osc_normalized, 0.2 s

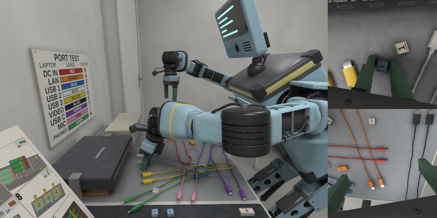R 511 -175 208, 3 2 -100, 35 -94 -1, 110. L 618 172 15, 33 -9 -94, -29 -96 -1, 24. Base. Camera 524 805 398, 2 -97 -25, -100 -2 -3

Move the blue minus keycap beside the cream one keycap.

[0.000, 0.000, 0.000, 0.000, 0.000, 0.000, -1.00, 0.001, 0.002, 0.047, 0.000, 0.000, 0.000, 0.41, 0.000, 0.000, 0.000]
